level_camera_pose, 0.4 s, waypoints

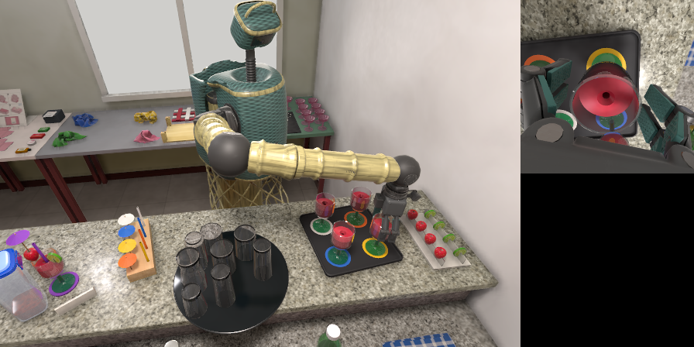R 385 736 653, 0 100 0, -15 0 -99, 96. Base. Camera 1954, -2 61 79, 100 2 0
R596684413500600500485500401096 B500500500

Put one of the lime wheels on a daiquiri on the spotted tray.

R599674412500600501484501401096 B500500499
